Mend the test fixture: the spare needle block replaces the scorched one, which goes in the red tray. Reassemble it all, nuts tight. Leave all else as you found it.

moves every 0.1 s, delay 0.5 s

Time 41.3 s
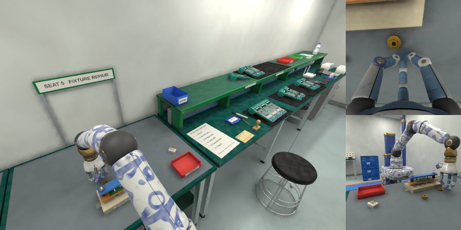C533 R406680372500600500400500497000t500492647i506503647m493503647e462582324

R500488500t500476500i521512500m479512500
R500485500t500471500i527516500m473516500
R500481500
R500480500
R500487500
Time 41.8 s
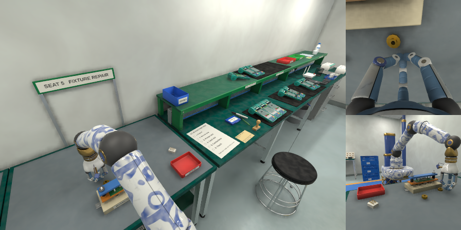C533 R406680372500600500400500497000t500492647i506503647m493503647e462582324

Rm499501500
hold
hold
R505503497t500505500i494497500m505497500
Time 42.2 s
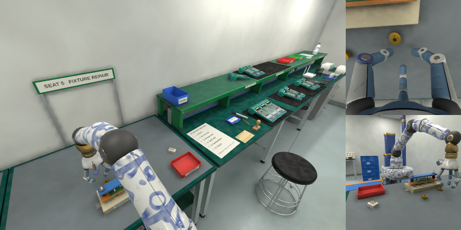C533 R406673372500600500400500497052t500465647i529516647m471516647e463579323

R510505495t500511500i490494500m510495500
R513506494t500511500i489494500m511494500
R515508493t500512500i489494500m511494500
R515510493t500502500i496498499m504498499
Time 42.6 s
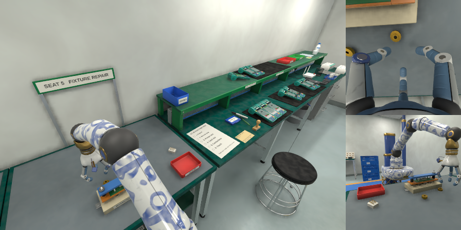C533 R406670372500600500400500497061t500461646i534519647m466519647e463578322

R513511493t500506498i491495497m508495497
R508512496t500503500i498499500m502499500
R504511498t500504499i496498499m504498499
R502509499t500499501i501501501m499501501
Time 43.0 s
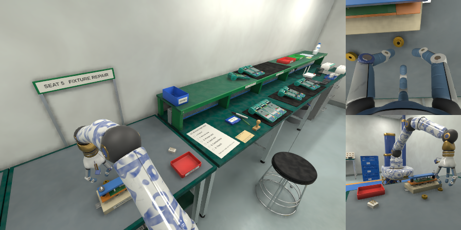C533 R410673370500600500400500497041t500472646i525514647m475514647e465575321

R501506500t500501500i498499500m502499500
R500505500t500505498i493496497m506496497
R500505500t500501500i499499500m501500500
R500503500t500499501i503501501m498501501
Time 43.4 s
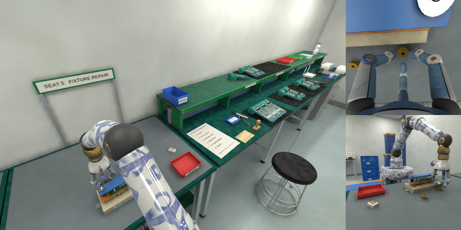C533 R415678368500600500400500497027t500478646i518510646m482511646e467573321

Ri505503502
hold
hold
R500500500t500505500i495497500m504498500
